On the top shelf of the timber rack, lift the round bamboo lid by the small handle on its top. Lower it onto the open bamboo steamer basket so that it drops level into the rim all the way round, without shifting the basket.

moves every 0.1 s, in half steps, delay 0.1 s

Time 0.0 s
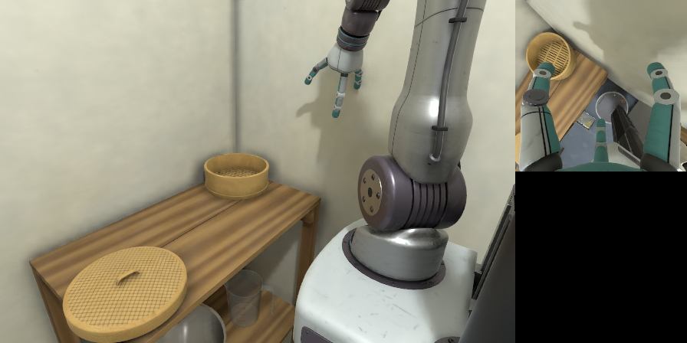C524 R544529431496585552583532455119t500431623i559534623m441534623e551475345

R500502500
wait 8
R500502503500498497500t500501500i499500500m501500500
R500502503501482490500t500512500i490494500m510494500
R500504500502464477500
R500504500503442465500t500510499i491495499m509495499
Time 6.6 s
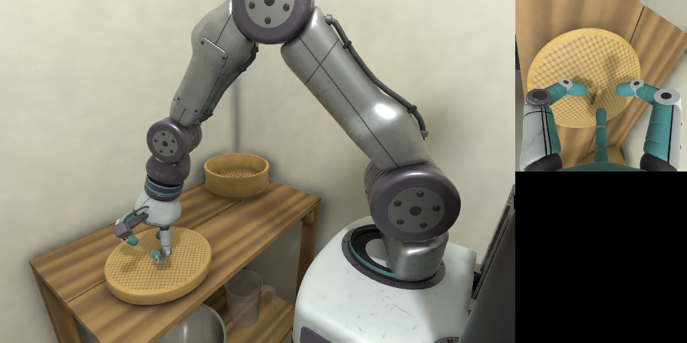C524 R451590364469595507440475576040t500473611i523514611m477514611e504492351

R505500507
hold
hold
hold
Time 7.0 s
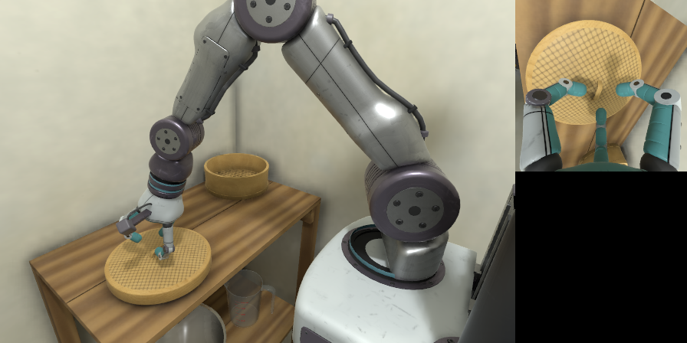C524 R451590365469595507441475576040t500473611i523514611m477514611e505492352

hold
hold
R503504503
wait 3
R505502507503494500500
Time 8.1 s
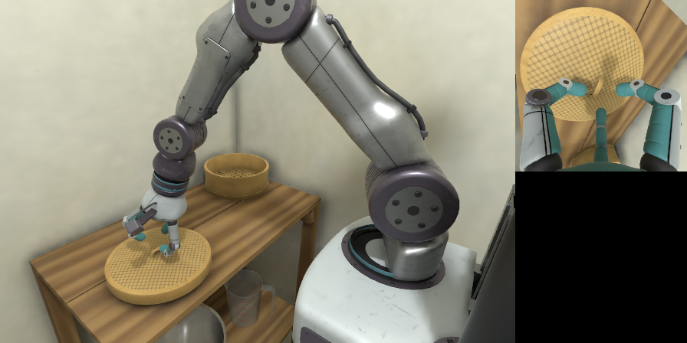C524 R453590367470595508434473570040t500473611i523514611m477514611e505492353

R506502511504490498500
hold
R503502503
hold
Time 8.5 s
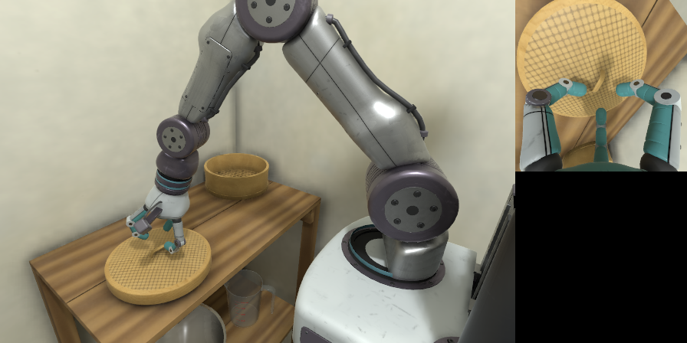C524 R453590369470595509429472565040t500473611i523514611m477514611e505492354

hold
R499512501t500506500i496498500m504498500
R494520503
R492526503i496498500m504498500
R494528503t500502500i496498500m504498500
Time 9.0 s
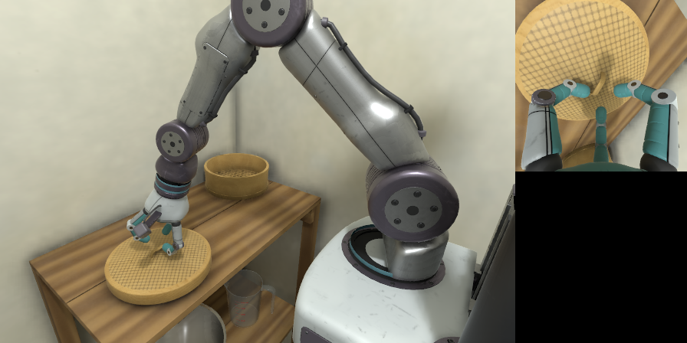C524 R452593369470595509429472565033t500478611i521512611m479512611e504493354

R496524502t500502500i496498500m504498500
R499518501t500502500i496498500m504498500
R499512501t500503500i496498500m504498500
R501508501t500503500i496498500m504498500
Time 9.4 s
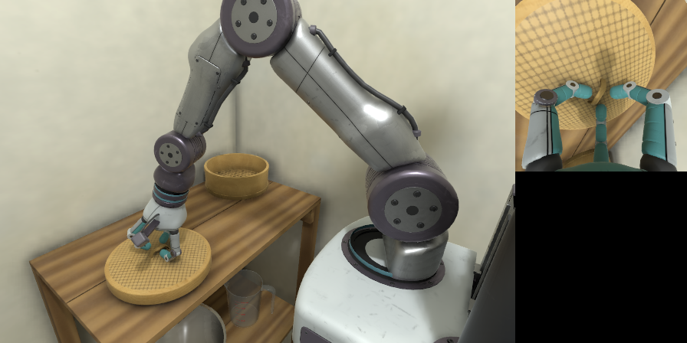C524 R451597370470595509429472565024t500481611i516509611m484509611e501496355

R501506501t500504500i496498500m504498500
Rt500504500i496498500m504498500
Rt500504500i496498500m501500500
Rt500504500i496497500m499500500
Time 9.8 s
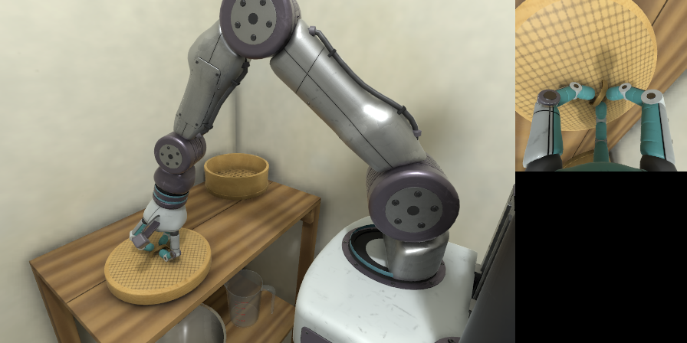C524 R452597369470595509429472565016t500484611i512507611m487507612e500496355

Rt500505500i500500499
Rt500505500i501500500
R503504503t500500499i499499499m501499499
Rt500502497i494497497m505497497
Rt500504496i491495495m509495495
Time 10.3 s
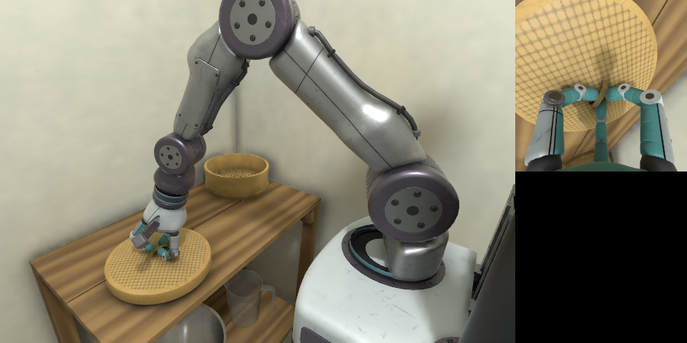C524 R451597369470595509429472565013t500489612i511507611m486508611e500497355

Rt500506496i490494493m509495494
Ri491495494m506497496
Rt500507496i492496496m504498498
Ri493496496m505497498
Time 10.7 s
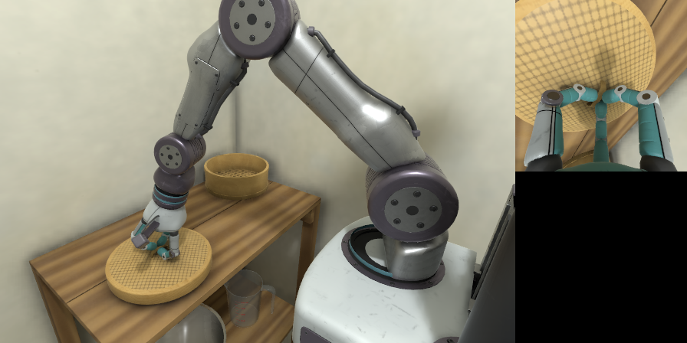C524 R451597370470595509429472565006t500488611i507504609m492505608e500497355

hold
R501502501
R501494501
R501482501
R501462501
R503448500t500506496i494497495m503498497
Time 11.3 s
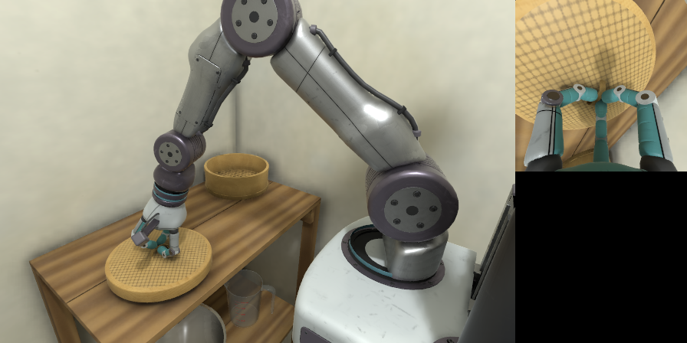C524 R451596370470595509429472565005t500488611i507504610m493504609e501496355

R503448500t500505497i495497496m502499498
R501458501t500506496m503498497
R501474501t500507496i494496495
R501488501i493496494m504498496
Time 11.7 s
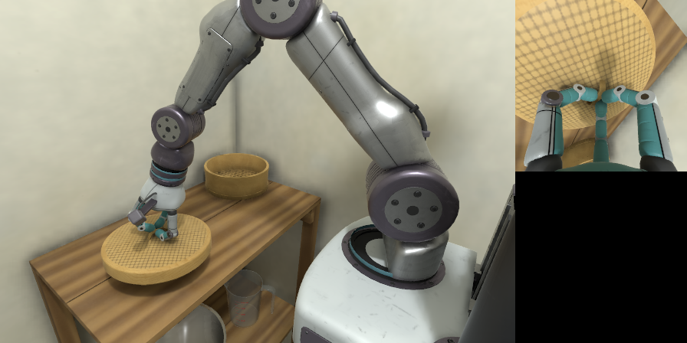C524 R452585370470595509429472565006t500488611i507504610m493504609e507490354

hold
hold
hold
R502488504
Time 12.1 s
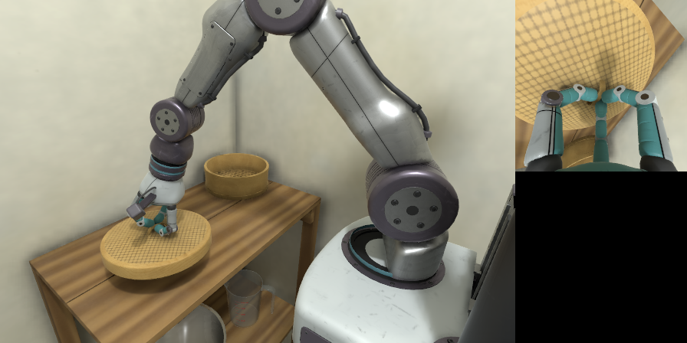C524 R451584370470595509429472565005t500488611i507504610m493504609e508490353

R505474513
R511460532501506501500
R520456554501512501500
R528458581501520501500
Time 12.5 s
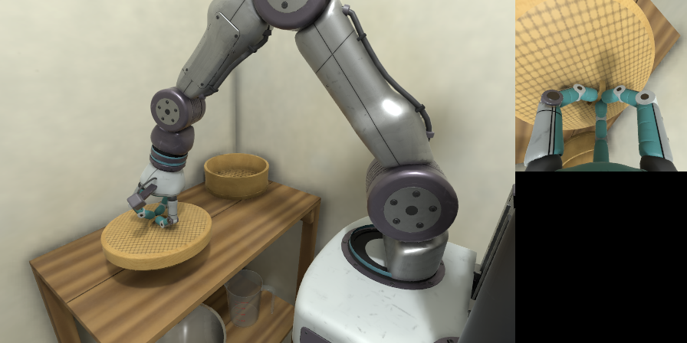C524 R452579372470595510430471566005t500488611i507504610m493504609e511488354

R533466599501524501500
R535474609503526500500
R537480613503526500500
R540488616503526500500
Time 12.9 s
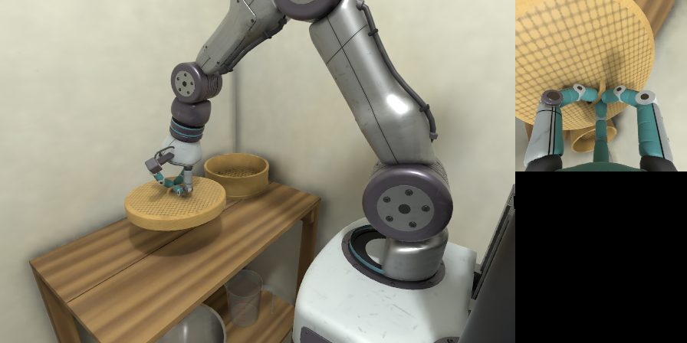C524 R458571390471595515442470575005t500488611i507504610m493504609e517485359

R540492616503524500500
R540494616503524500500
R540496616503522500500
R541500617503522500500
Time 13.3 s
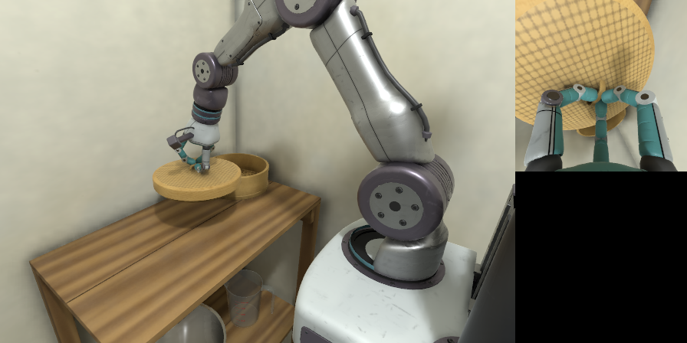C524 R465569412475594521455469584005t500488611i507504610m493504609e518488368

R541502617503522500500
R541502615503520500500
R541504615503520500500
R541508615501522501500
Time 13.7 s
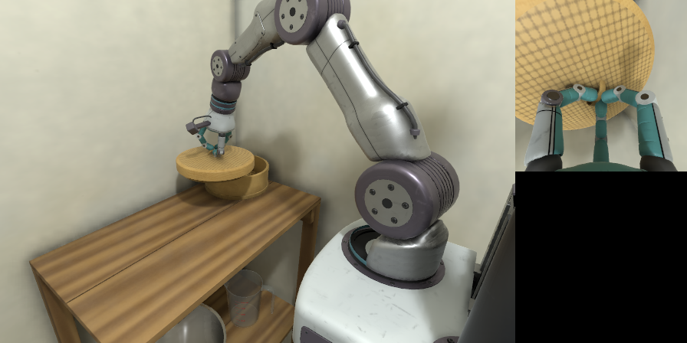C524 R473568435478594526468468589005t500488611i507504610m493504609e519493379

R540510613501520501500
R535512601500518500500
R530514585500514500500
R523516560501510501500
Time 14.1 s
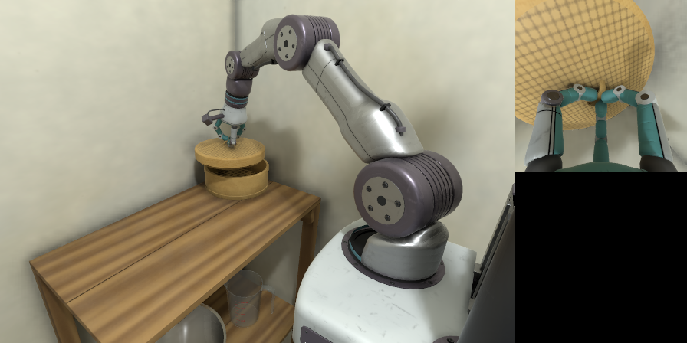C524 R480569457482594529481468593005t500488611i507504610m493504609e519505392

R516516539501506501500
R509512519
R505508507
hold
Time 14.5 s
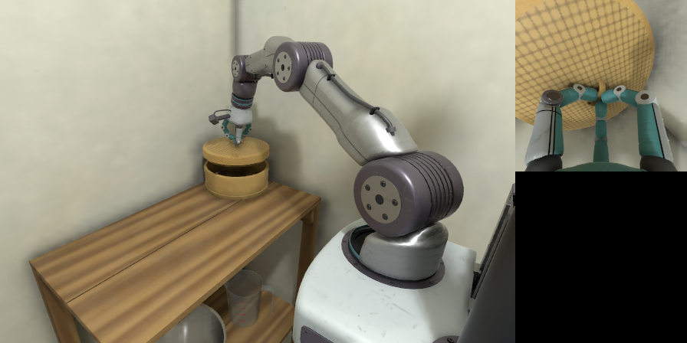C524 R484572466484594530486468594005t500488611i507504610m493504609e519514399

hold
hold
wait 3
R503502497
hold
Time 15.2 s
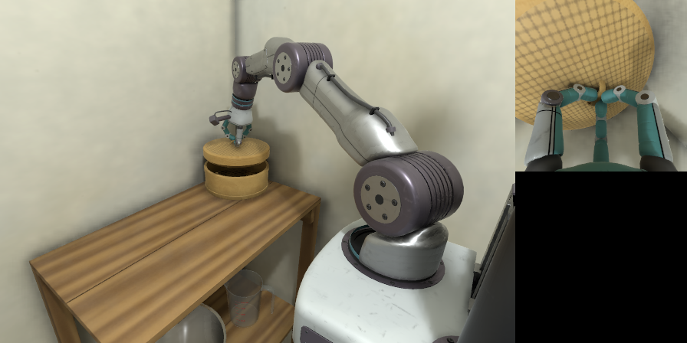C524 R484573466484594530486468594005t500488611i507504610m493504609e520514399

R501500499
hold
R501502499
R501508499501500501500
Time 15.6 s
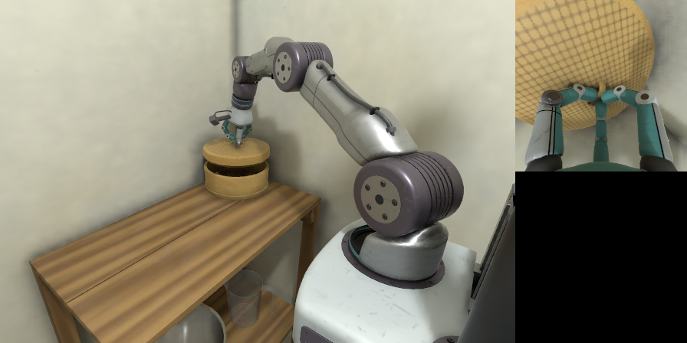C524 R484573466484594530486468594005t500488611i507504610m493504609e520513398

R501512499
R501518499
R501522499501502501500
R501524499
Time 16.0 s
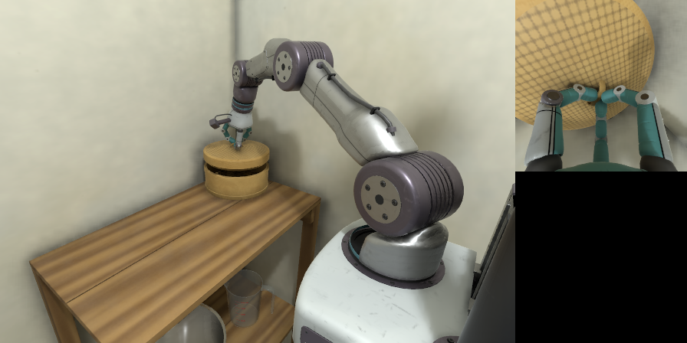C524 R484575466483594531486467593005t500488611i507504610m493504609e520513398

R501524499
R501522499
R500518500
R500512500
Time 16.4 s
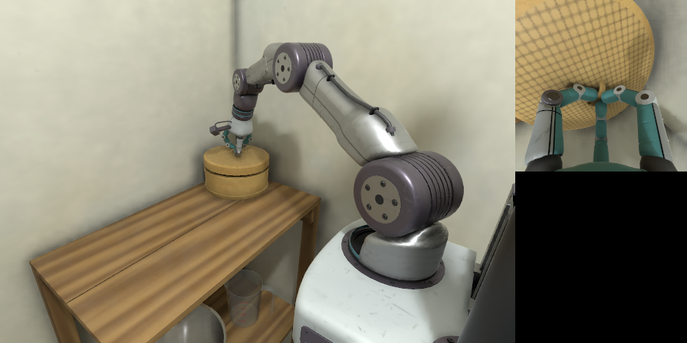C524 R484580466483593531487466593005t500488611i507504610m493504609e519514399

R501508499
hold
hold
hold
R500500500i494496495m504498497
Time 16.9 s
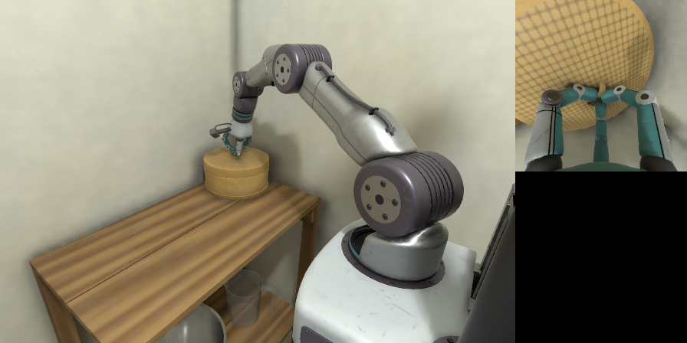C524 R484581466483593531487466593005t500488611i507504610m493504609e519514399

R500496500t500500499i500500499m498501500
R501494499t500488503i513507504m487508505
R501494499t500479504i522513505m479512506
R501494499t500480503i522512504m480512505
R501490499t500488501i514508502
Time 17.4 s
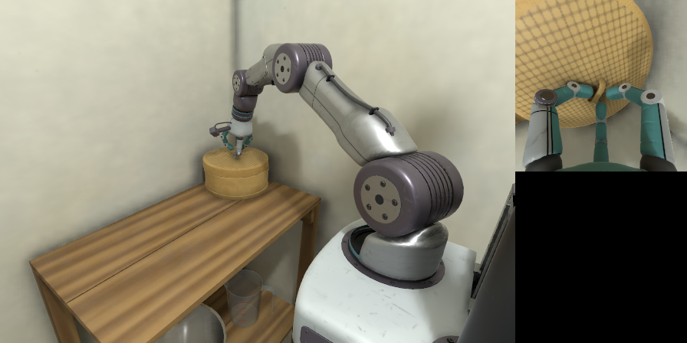C524 R484580466483593531487466593028t500477614i517510613m483510613e519514399

R501482499t500492501
R503468500t500497501
R504444496t500500499
R508424488t500502499
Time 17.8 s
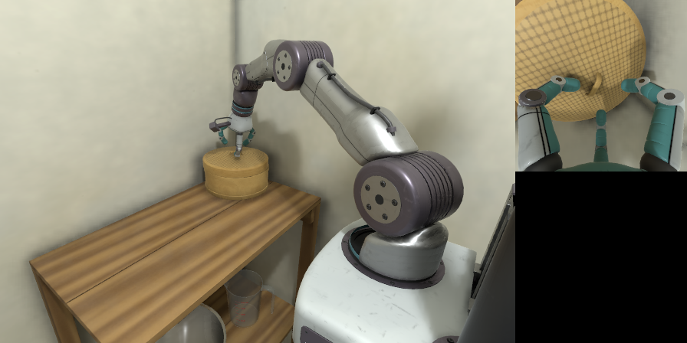C524 R484576466483593532487466593056t500464615i530517615m470517615e520513398

R516410474501500501500t500501500
R521408462504500501500
R527422454
R528442452501500501500
